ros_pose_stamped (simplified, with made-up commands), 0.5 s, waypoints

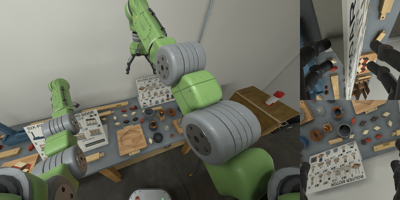R 636 50 545, 0 0 -100, 0 100 0, 126, tips 18 -74 147, 18 74 147, -18 74 147, -18 -74 147. L 507 576 236, -35 20 -91, -90 -33 28, 55, tips 18 36 147, 18 -35 147, -18 -35 147, -18 35 147. Base. Head 0 45. Camera 117 3 834, 71 0 -71, 0 -100 0
right_pose: {position: {x: 0.6364, y: 0.0504, z: 0.5449}, orientation: {x: 0.000, y: -1.000, z: 0.001, w: 0.002}}
right_gripper: {position: 0.1261}
right_thumb: {thumb_x: 0.0184, thumb_y: -0.0738, thumb_z: 0.1467}
right_index: {index_x: 0.0184, index_y: 0.0736, index_z: 0.1467}
right_middle: {middle_x: -0.0184, middle_y: 0.0736, middle_z: 0.1467}
right_ring: {ring_x: -0.0184, ring_y: -0.0736, ring_z: 0.1467}
left_pose: {position: {x: 0.5068, y: 0.5758, z: 0.2357}, orientation: {x: 0.789, y: -0.578, z: -0.206, w: 0.025}}
left_gripper: {position: 0.0553}
left_thumb: {thumb_x: 0.0184, thumb_y: 0.0358, thumb_z: 0.1467}
left_index: {index_x: 0.0184, index_y: -0.0355, index_z: 0.1469}
left_middle: {middle_x: -0.0184, middle_y: -0.0355, middle_z: 0.1469}
left_ring: {ring_x: -0.0184, ring_y: 0.0354, ring_z: 0.1469}
base: {forward: 0.0000, left: 0.0000, turn_left: 0.000}
head: {pan: -0.001, tilt: 0.785}

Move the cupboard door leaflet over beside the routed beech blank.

right_pose: {position: {x: 0.6366, y: 0.0503, z: 0.5449}, orientation: {x: 0.000, y: -1.000, z: 0.001, w: 0.001}}
left_pose: {position: {x: 0.5060, y: 0.5736, z: 0.2378}, orientation: {x: 0.789, y: -0.578, z: -0.206, w: 0.024}}
left_gripper: {position: 0.0558}
left_thumb: {thumb_x: 0.0184, thumb_y: 0.0360, thumb_z: 0.1468}
left_index: {index_x: 0.0184, index_y: -0.0358, index_z: 0.1470}
left_middle: {middle_x: -0.0184, middle_y: -0.0358, middle_z: 0.1470}
left_ring: {ring_x: -0.0184, ring_y: 0.0358, ring_z: 0.1470}
base: {forward: 0.0001, left: -0.0001, turn_left: 0.000}
